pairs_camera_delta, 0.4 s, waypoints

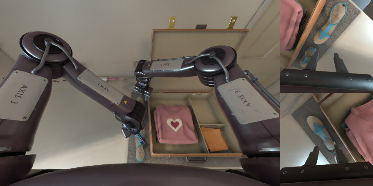R 22 31 747, 0 56 83, 87 41 -28, 42. L -31 212 604, -1 43 90, -87 45 -22, 41. Base. Head 0 52. Camera 826, 0 -62 -79

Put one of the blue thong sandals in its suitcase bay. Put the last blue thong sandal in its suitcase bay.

R: position x=-8 y=-10 z=+4 rotation rx=+0.9 ry=-8.6 rz=-12.9 | L: position x=+13 y=+15 z=-14 rotation rx=+3.3 ry=+6.9 rz=+14.2 | head pan=+0.1 tilt=+0.0
